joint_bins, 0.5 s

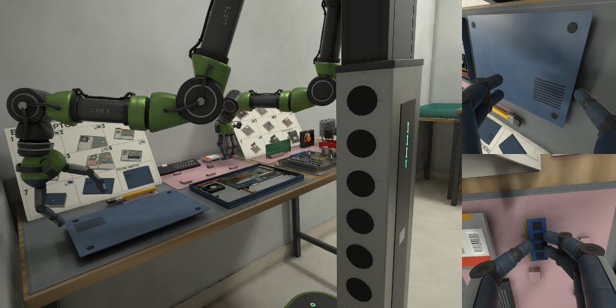R joints -20 2 91 -22 -58 -145, 523 -99 44, 1 -1 -100, -99 16 -1, 14, tips 0 -17 146, 12 14 147, -12 13 148. L joints 52 15 85 -6 -89 -153, 367 556 98, -9 -47 -88, 15 87 -48, 96, tips 0 57 145, 12 -56 146, -12 -55 146. Torso joints 725. Base. Camera -352 770 343, 68 -69 -24, -73 -68 -9

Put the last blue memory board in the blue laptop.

77 79 179 92 108 183 0 128 134 126 128 124 126 128 123 126 128 128 127 128 128 128 194 128 128 128 128 128 128 128 128 128 128 128 128 128
